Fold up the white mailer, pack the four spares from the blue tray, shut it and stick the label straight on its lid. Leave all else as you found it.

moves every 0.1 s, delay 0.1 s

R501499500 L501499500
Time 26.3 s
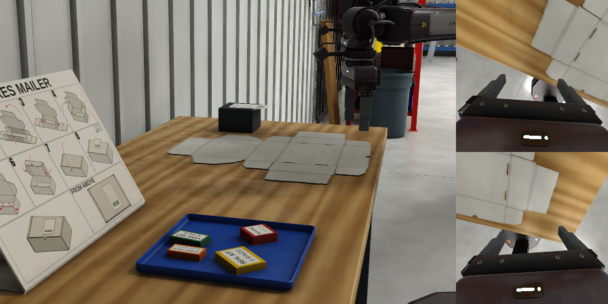C513 R593559710500600500494500600110e681513725 L572566592500600500494500600110e661510612

L500499501
L495497504499501502500
R501500501 L487493508498504505500
L478489513497506508500
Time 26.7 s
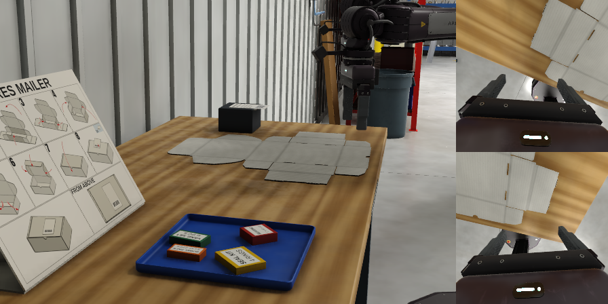C513 R593558710500600500494500600110e681513725 L570565593498600499495501600110e661509612

L469485521496508512500
L462481530496511515500e492497500
L457475541497514518500e490496499
L453468553499517521500e488496500
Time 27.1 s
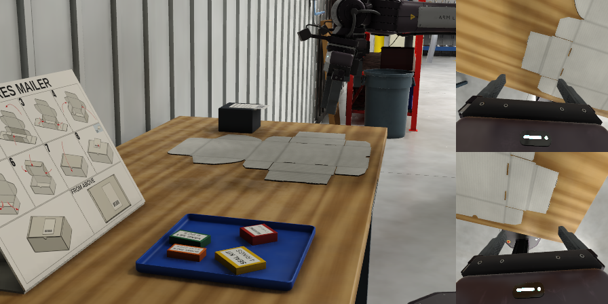C513 R593559710500600500494500600110e681513725 L555558604479598495509507599110e658509612

L454463567501519523500e487495501
L459457581503521524500e486494500
L469453590506523524500e485493497
L480451591509523523500e484492492
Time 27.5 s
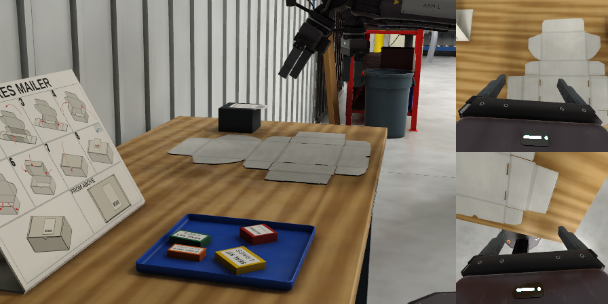C513 R593559710500600500494500600110e681513725 L536541636447584509535512593110e653507612

L491451585511521520500e481489487
L500452576513518516500e477484482
L506452571516516511500e472479481
L513454569517515505500e467474485
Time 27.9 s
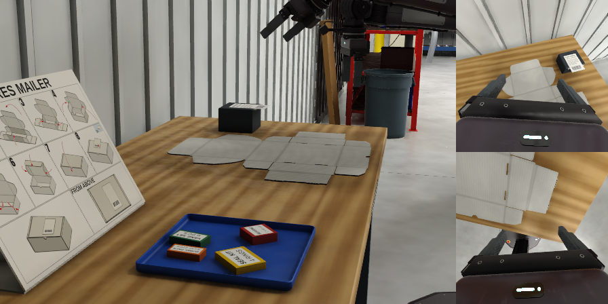C513 R593559710500600500494500600110e681513725 L533520672433563539557510581110e645502606

L520458567515515499500e464469490
L527466561512514494500e464465494
L533476552509513490500e466462494
L536487539506512486500e469459494
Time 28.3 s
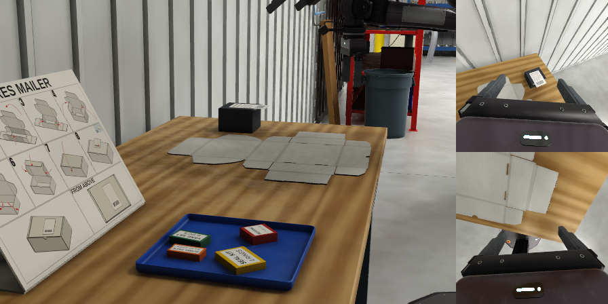C513 R593559710500600500494500600110e681513725 L542504700446555564573492568110e631489601

L536497524502509483500e472457495
L534505509498506480500e475456495
L531512495494502478500e479456495
L525515482491498478500e483455495
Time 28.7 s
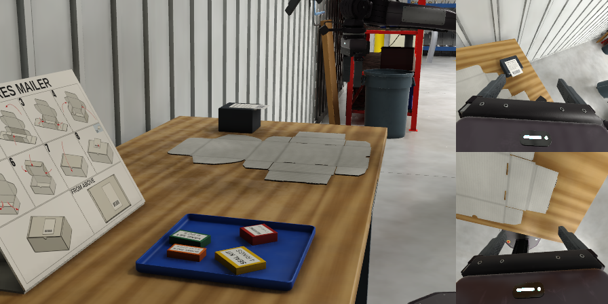C513 R593559710500600500494500600110e681513725 L557505709470566569575471559110e619471599

L520515472488494478500e486455497
L515514462486489478500e489456498
L511511456486486480500e493458496
L507508453485484482500e496461499
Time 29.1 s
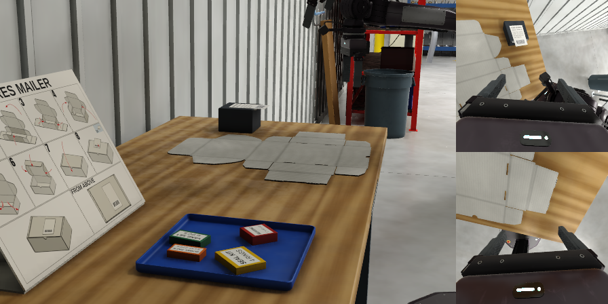C513 R593559710500600500494500600110e681513725 L564511698486582556559462571110e613452596

L504504451485482484500e498465500
L502500452486481486500e499467500
L502498454487481489500e501472499
L501495459488483492500e501474503
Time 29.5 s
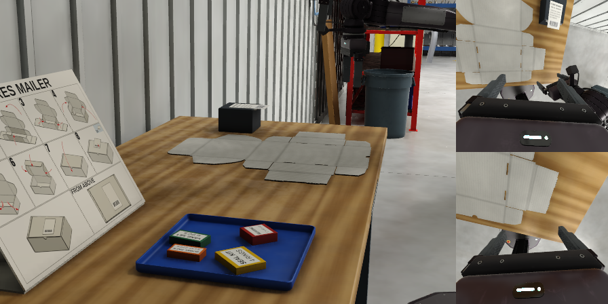C513 R593559710500600500494500600110e681513725 L566513675496595532523470592110e612436594

L502494465488485494500e501477504
L501494471489486496500e500481508
L501495477491489497500e500485508
L501496483493492498500e500490506
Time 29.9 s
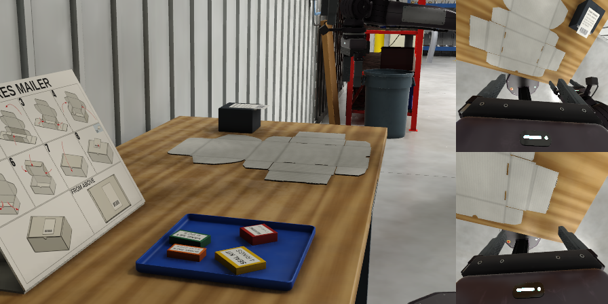C513 R593559710500600500494500600110e681513725 L566511660499599514499486599110e613426594

L501497488495494499500e500494504
L501498494
hold
hold
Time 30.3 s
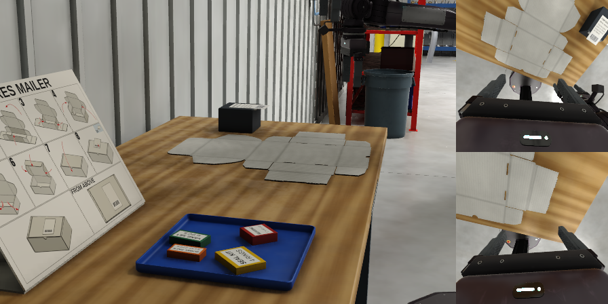C513 R593559710500600500494500600110e681513725 L565510656500600509492491599110e613423595

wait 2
L502499500
L503499500
hold
L502499500
hold
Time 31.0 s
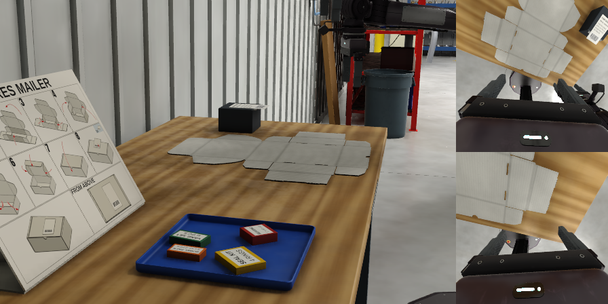C513 R593559710500600500494500600110e681513725 L566510656500600509492491599110e613423595

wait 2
R497498498500500502500
R490495496501500505500
R482492493501500508500
R474489489500500511500
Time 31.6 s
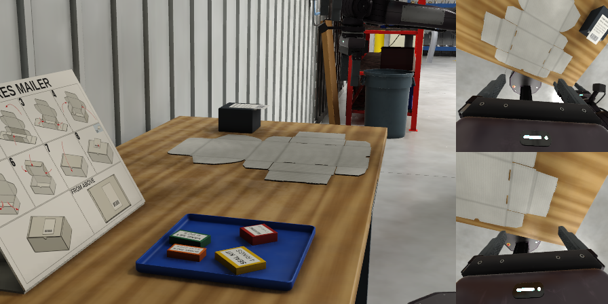C513 R589557709495600501494499600110e680513726 L566510656500600509492491599110e613423595

R468485485500499514500
R465482481499499516500
R464480477498499517500e472497518
R465479472497498518500e468495522
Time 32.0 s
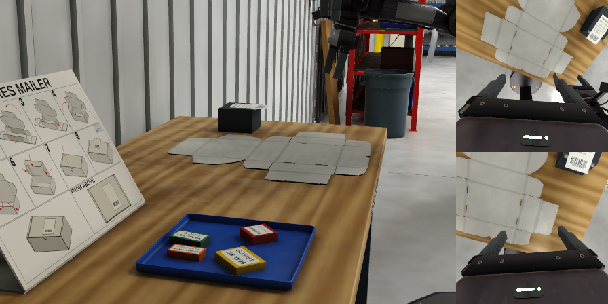C513 R574551701474597500493498600110e673513733 L566510656500600509492491599110e613423595

R468479469494496518500e466491526
R473481467492495516500e465488527
R480485465490494513500e464484528
R489490463489492509500e463479527
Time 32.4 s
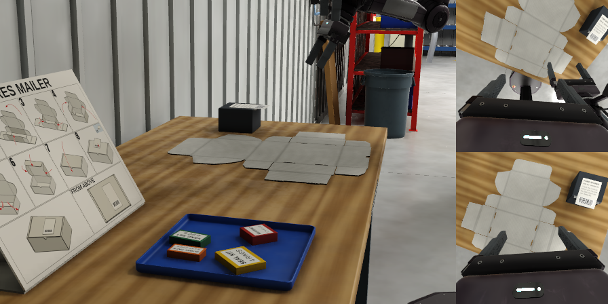C513 R560542688451586490487504599110e658509745 L566510656500600509492491599110e613423595

R497496463488491504500e461476524
R504501464488490499500e461474518
R511505465490490495500e461473510
R515506467492490492500e462472503
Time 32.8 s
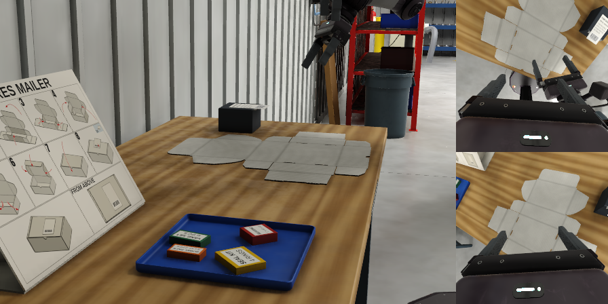C513 R559542672450581470474520595110e642499756 L566510656500600509492491599110e613423595

R516506471494490490500e463472497
R517506476497491488500e464471493
R516506484500492488500e465469490
R514506494503494488500e468468489
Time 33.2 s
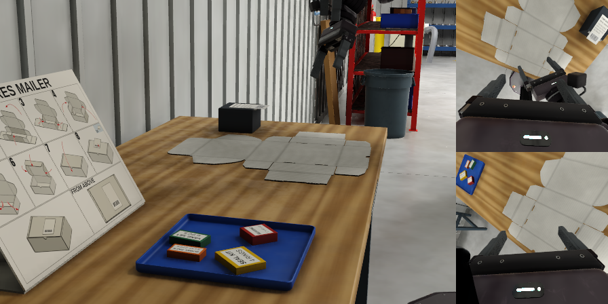C513 R566545660468585458466531589110e627487757 L566510656500600509492491599110e613423595

R511506504505496487500e471467489
R507504513507499487500e475467489
R502502521508501489500e478467490
R498500526509503490500e481467491
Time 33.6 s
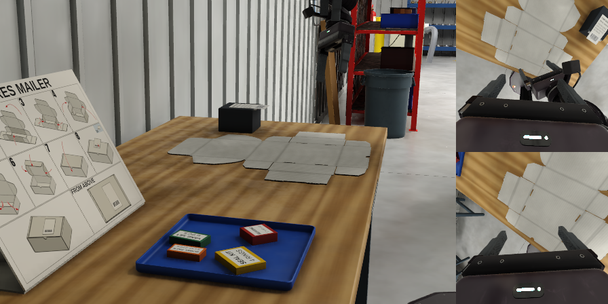C513 R569548663486593465468529590110e614473753 L566510656500600509492491599110e613423595

R496498529510505491500e484469490
R494495529510507492500e487471490
R493493529509507494500e490475492
R493491527508507495500e492477493
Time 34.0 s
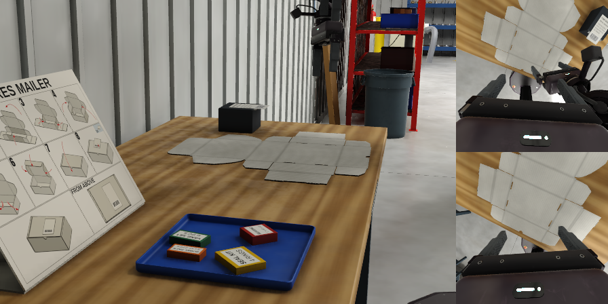C513 R566547676496598479480520596110e608459751 L566510656500600509492491599110e613423595

R494491524507507496500e493480492
R494492520506506497500e494485491
R496493515505504498500e497489494
R498495510503503499500e496493493
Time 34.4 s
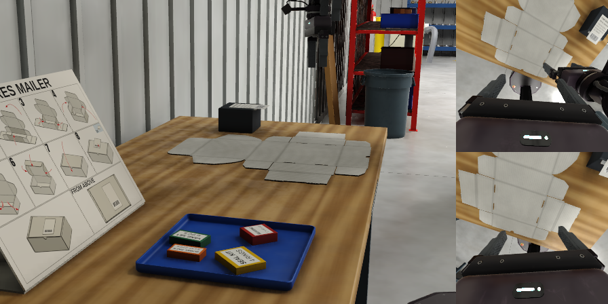C513 R563543686500599489490511599110e605450749 L566510656500600509492491599110e613422595

R500497505e498496496
Re499500497
hold
hold
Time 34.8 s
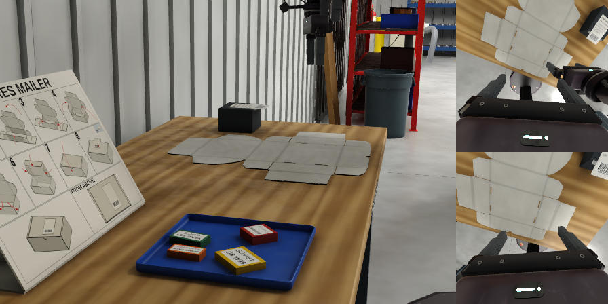C513 R563543688501600491492509599110e605448749 L566510656500600509492491599110e613423595

hold
hold
hold
R503499499
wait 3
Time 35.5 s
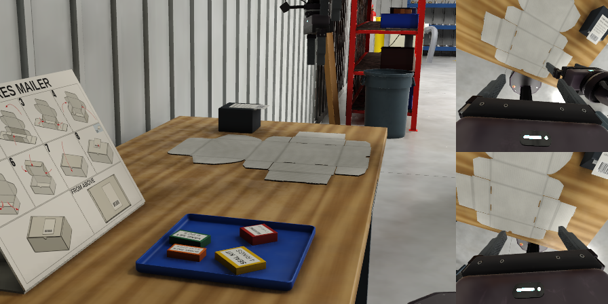C513 R563543688501600491492509599110e605448749 L566510656500600509492491599110e613423595

R488509516501500500460 L498515486500500500460
R475518532501500500460 L494532472500500500460
R470522537500500500460 L492539466500500500460
R471520534 L492538466500500500460e501517491
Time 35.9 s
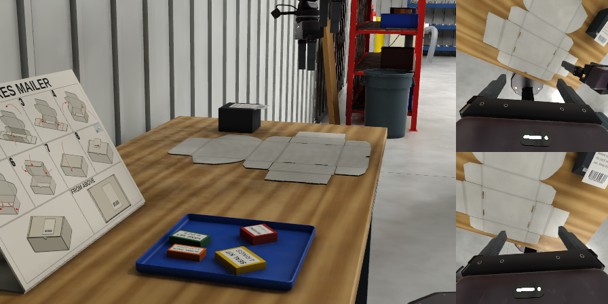C513 R558547695501600492492508599110e605449749 L564517650500600509492491599108e614426592

R484512522 L493537467500500501462e501516492
R497502507500500501460 L494536467500500501500e501518493
R502498500 L495537467e500522496
L494537467e500522500
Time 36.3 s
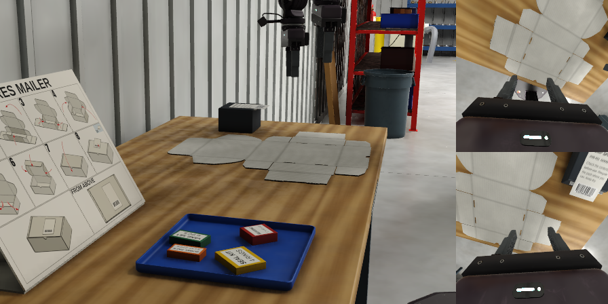C513 R549553704501600491492509599059e605451748 L560536633500600509492491599056e615434587

L493537467e498521503
L493534470
L496521482
hold
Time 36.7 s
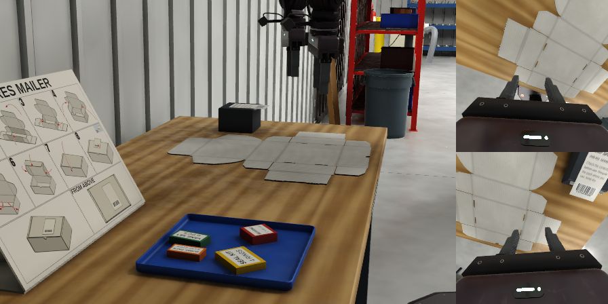C513 R549553704501600491492509599055e605452748 L556552620500600509492491599055e615443586

hold
hold
hold
hold
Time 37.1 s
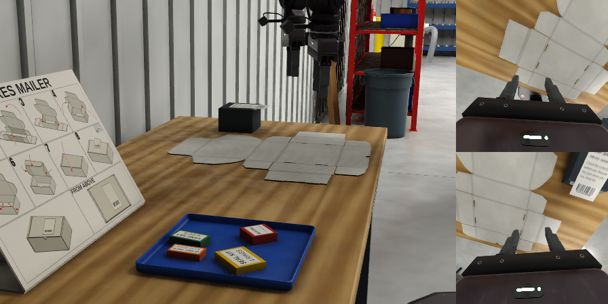C513 R549552704501600491492509599055e605451749 L556552620499600509492491599055e615444586

B501503497
B506512487
B512524474
B517535462
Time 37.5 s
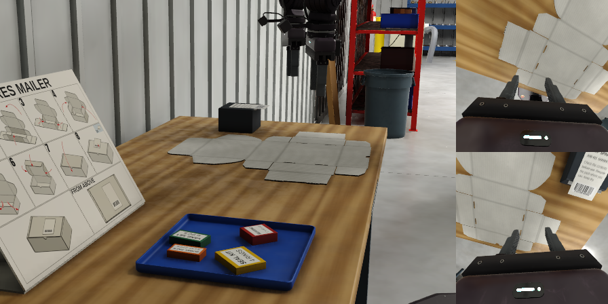C513 R549552706500600491494509599055e606452748 L554552621499600508495492600055e613444585

R500500495 B522544454
B525549448
B527551445
B526550446
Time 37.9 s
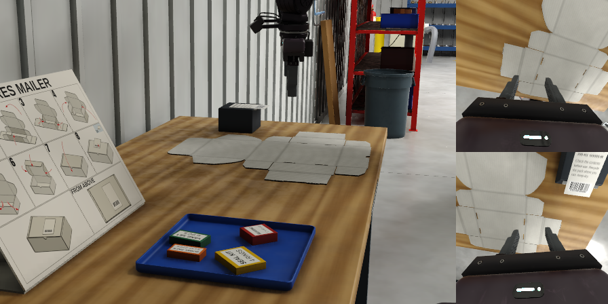C513 R545552706499600491509509599055e608452740 L537553621501600509510491599055e593444579

B523545451
B519538459
B514528469
B508516482
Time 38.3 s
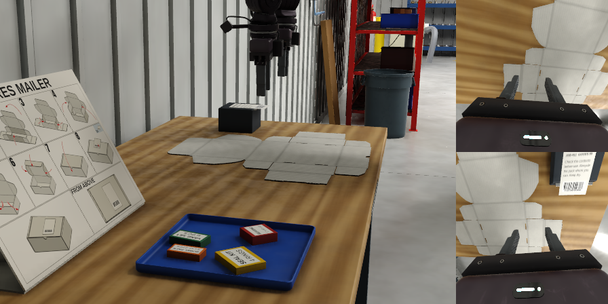C513 R542553707498600492522509597055e610452733 L523553625502600509522491597055e570444575

hold
hold
hold
hold
